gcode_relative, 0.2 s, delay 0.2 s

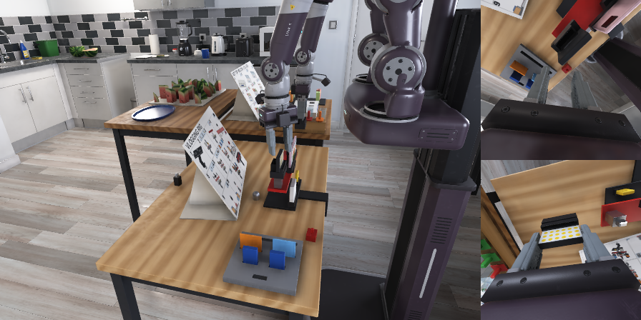R 301 -259 231, 0 -1 -100, 1 100 -1, 65. L 323 168 253, -8 1 -100, -84 -53 6, 38. Base. Camera 205 971 607, 26 -86 -43, -96 -27 -3

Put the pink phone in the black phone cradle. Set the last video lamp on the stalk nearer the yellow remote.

T1 G91 G1 X15.8 Y24.7 Z4.8 A0.0 B0.0 C0.0 S55.2
T2 G91 G1 X4.6 Y31.4 Z-10.8 A0.3 B-0.3 C9.4 S38.3
